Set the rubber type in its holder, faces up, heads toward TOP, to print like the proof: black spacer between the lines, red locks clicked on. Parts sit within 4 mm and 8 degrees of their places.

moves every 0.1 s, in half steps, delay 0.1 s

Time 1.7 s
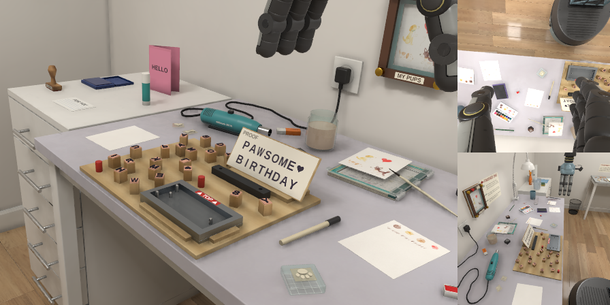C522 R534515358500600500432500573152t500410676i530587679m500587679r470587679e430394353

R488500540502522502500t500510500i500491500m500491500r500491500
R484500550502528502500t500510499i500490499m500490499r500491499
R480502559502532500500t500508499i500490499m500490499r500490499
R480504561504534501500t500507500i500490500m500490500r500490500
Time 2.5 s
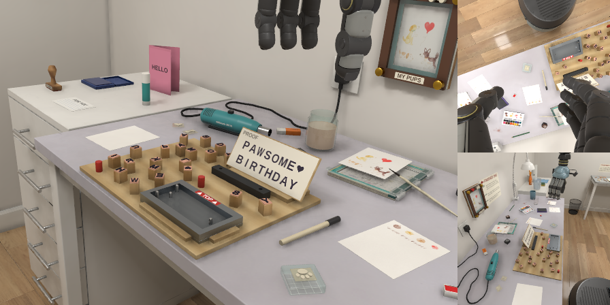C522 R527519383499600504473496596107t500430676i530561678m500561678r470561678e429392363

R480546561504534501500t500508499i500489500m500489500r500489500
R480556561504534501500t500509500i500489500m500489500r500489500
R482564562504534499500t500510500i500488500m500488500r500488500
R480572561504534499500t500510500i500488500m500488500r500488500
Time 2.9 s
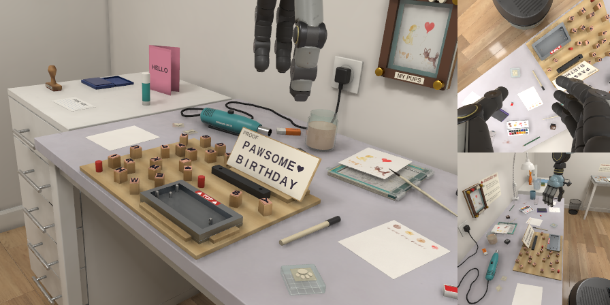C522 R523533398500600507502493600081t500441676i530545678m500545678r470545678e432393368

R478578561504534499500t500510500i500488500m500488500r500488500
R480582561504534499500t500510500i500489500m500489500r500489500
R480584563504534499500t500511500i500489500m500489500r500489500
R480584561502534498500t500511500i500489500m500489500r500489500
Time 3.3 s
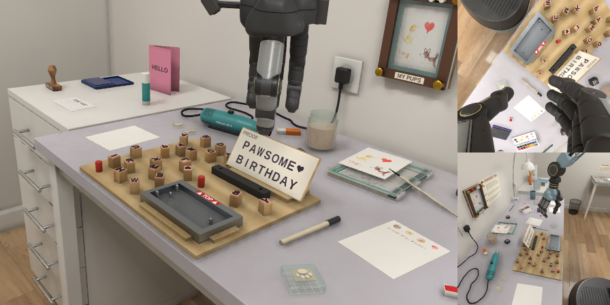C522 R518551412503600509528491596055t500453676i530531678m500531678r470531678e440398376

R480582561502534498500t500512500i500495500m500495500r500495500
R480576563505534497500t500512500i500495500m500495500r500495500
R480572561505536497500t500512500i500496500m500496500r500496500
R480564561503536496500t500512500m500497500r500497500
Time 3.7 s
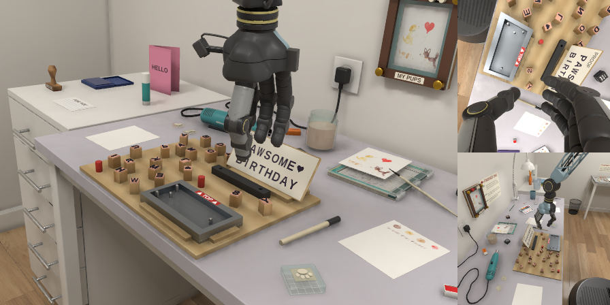C522 R514568425507599510552488584035t500466676i530525678m500525678r470525678e447404388

R480556561502534498500t500505498i500497499m500497499r500497499
R480544559502530498500t500517494i500490497m500490497r500490497
R484536552503528496500t500502500i500500501m500500501r500500501
R486524538503522496500t500505499i500498500m500498500r500498500
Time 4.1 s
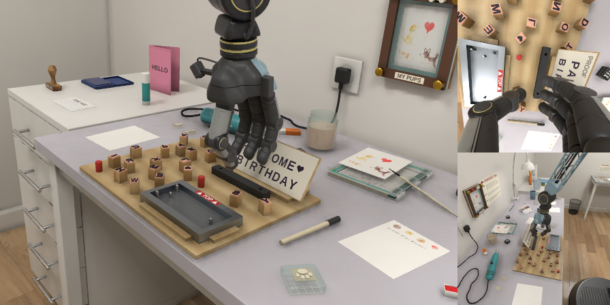C522 R511576436510599509568486572019t500477673i530519677m500519677r470519677e449409402

R489516524502514498500t500496502i500505501m500505501r500505501
R496508511t500498502
R499504506500502500500
Rt500499501
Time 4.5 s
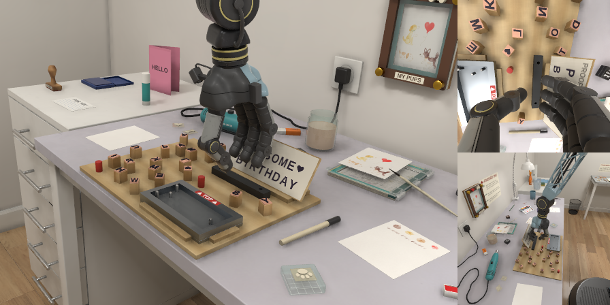C522 R510579440511599509573485567027t500474676i530524678m500524678r470524678e449411406

hold
hold
R500500500
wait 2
R500502500
R500506500
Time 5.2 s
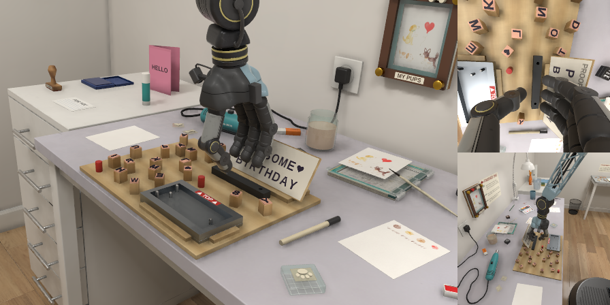C522 R510579440511599509573485567027t500474676i530524678m500524678r470524678e449411406

R502510500
R502512500
R502512500
R500512502
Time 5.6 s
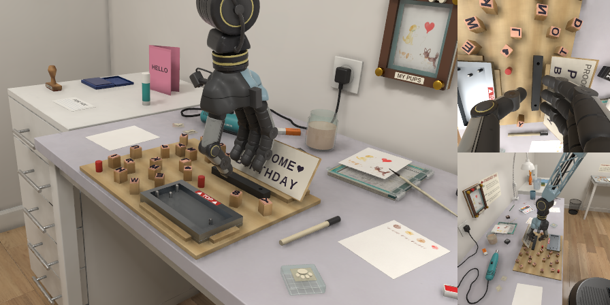C522 R510582440511599509573485567027t500474676i530524678m500524678r470524678e451412407

R500512502
R500510500
R500510500
R500512500
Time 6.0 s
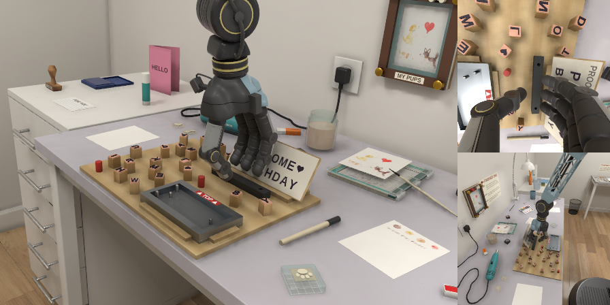C522 R510584440511599509573485567027t500474676i530524678m500524678r470524678e452414408

R500512500
R500512498
R500510500
R500510500
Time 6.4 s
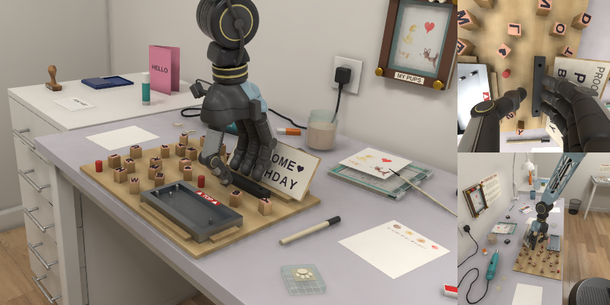C522 R510587440511599509573485567027t500474676i530524678m500524678r470524678e454416408

R500508500
hold
R500500500
hold
Ri500500501
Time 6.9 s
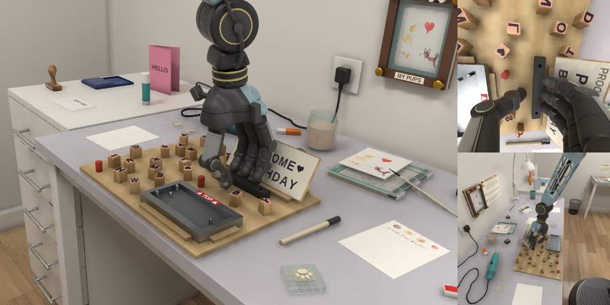C522 R510587440511599509573485567027t500474676i530524678m500524678r470524678e454416408

hold
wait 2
R495500495500498502500
R491500492
R490500490
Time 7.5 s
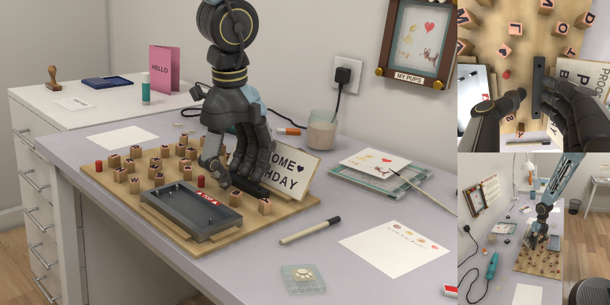C522 R509587439510599509572486568027t500474676i530524679m500524678r470524678e454416408

R486502487
R485502485i500499499
R485500485r500499500
R488500488
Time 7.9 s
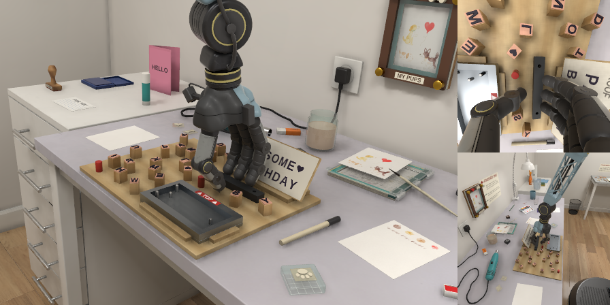C522 R506587437511599509572486568027t500474676i530524678m500524678r470525678e454415406

R491500492
R495500495500500502500
R498496500497500504500
R502494502495500505500r500499501
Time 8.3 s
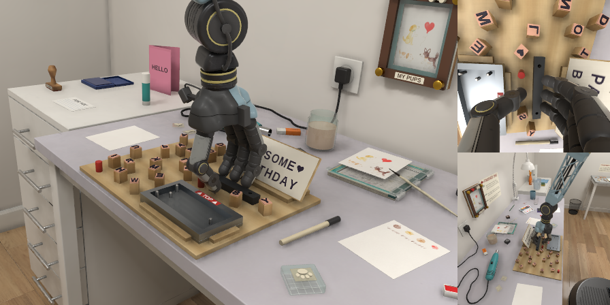C522 R505587435509599509573487568027t500474676i530524678m500524678r470524678e453414405

R505494507495500505500
R509496508492500509500i500501500
R511498508490500510500r500500499
R510502510490500510500r500500499
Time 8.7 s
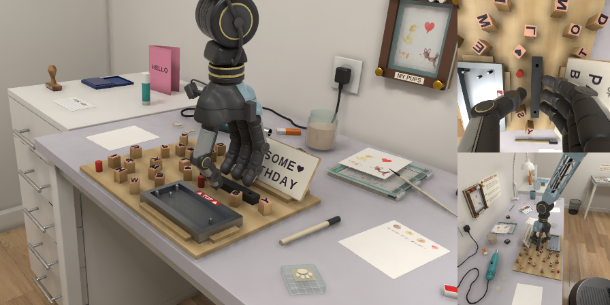C522 R507586437504600503573495568027t500474676i530524678m500524678r470524678e453416410

R507502507492500509500
R504502503495500505500
R502500500
hold
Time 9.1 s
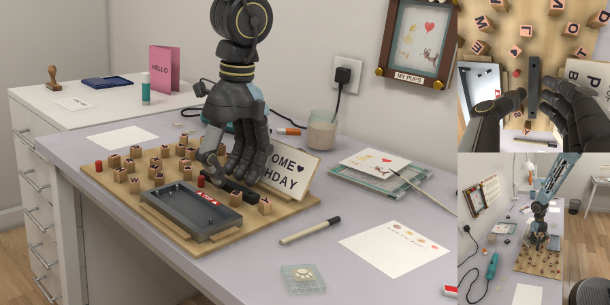C522 R508587438499600499573501568027t500474676i530524678m500524678r470524678e453418413

hold
hold
R498504500
R498508498500498500500
R498510498500496500500
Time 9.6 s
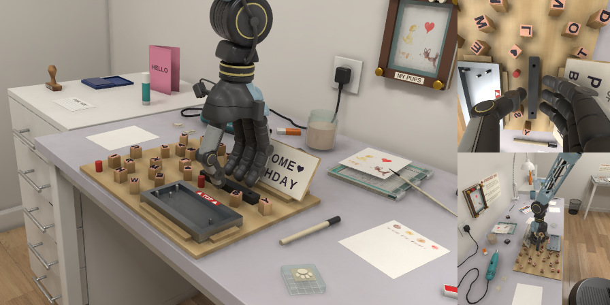C522 R507588437499600499573501569027t500474676i530524678m500524678r470524678e454418413

R500510498
R500510500
R500510500
hold
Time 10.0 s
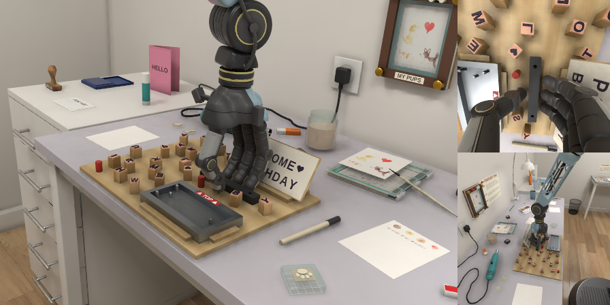C522 R507589437499600499572501569027t500474676i530524678m500525678r470524678e455419414

R500500500
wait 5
Rt500503500i500498500m500498500r500498500
Rt500505500i500496500m500496500r500496500
Ri500496500
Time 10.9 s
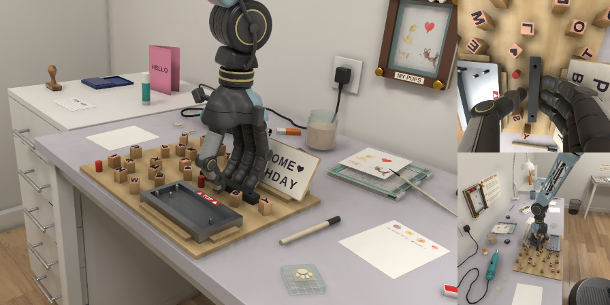C522 R507589437499600499572501569024t500475676i530523678m500523678r470522678e455419414

R500500500t500505500i500496500m500496500r500496500
Rt500505500i500496500m500496500r500496500
Rt500505500i500496500m500496500r500499500
Rt500500499i500501500m500496500r500501500
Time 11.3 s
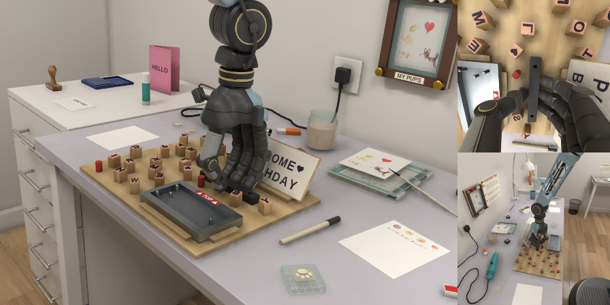C522 R507589437499600499572501569017t500478677i530519678m500519678r470519678e455419414

Rt500505498i500498499m500499499r500498499
Rt500511495i500495498m500496498r500494498
Rt500516494i500493498m500494498r500492498
R500492500m500493498
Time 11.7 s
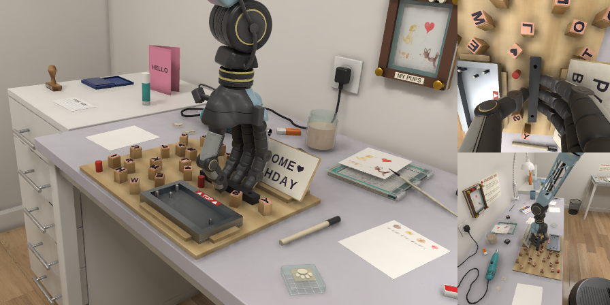C522 R507589437499600499572501569015t500480675i530519678m500519678r470519678e455419414

R500474500i500493498
R497462495t500513495r500492497
R491460486
R481470470
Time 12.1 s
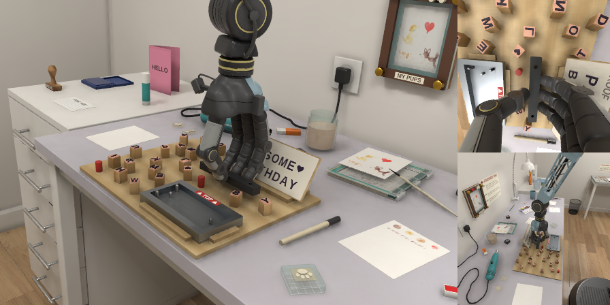C522 R506582435500600499572501569015t500481675i530519678m500519678r470519678e451414411

R467484449500502500500
R453496430500504500500
R446504420500504500500
R451506425500504500500
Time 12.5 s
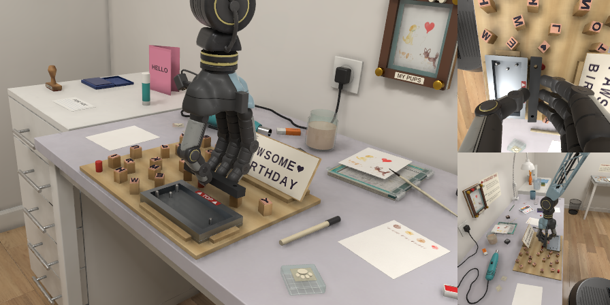C522 R497581422500600500573500568015t500481675i530519678m500519678r470519678e447408403

R460508441
R475508462
R487506481
hold
